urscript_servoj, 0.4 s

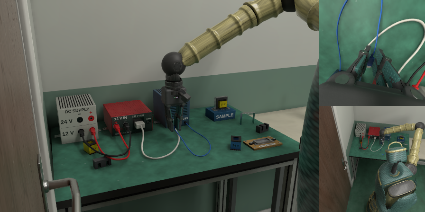R joints 118 38 46 108 104 61 -92, 719 -193 66, 1 -2 -100, 50 86 -1, 15. Torso joints 637. Base. Camera 25 639 505, 64 -70 -32, -74 -67 -1
servoj([2.0651, 0.6704, 0.8098, 1.8819, 1.8218, 1.0682, -1.6121])
rq_move(220)
set_torso([0.637])
set_base([0.000, 0.000, 0.0000])

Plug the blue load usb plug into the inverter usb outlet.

servoj([1.9884, 0.5731, 0.8660, 1.6782, 1.8838, 1.0921, -1.7400])
rq_move(255)
set_base([0.000, 0.000, -0.0006])
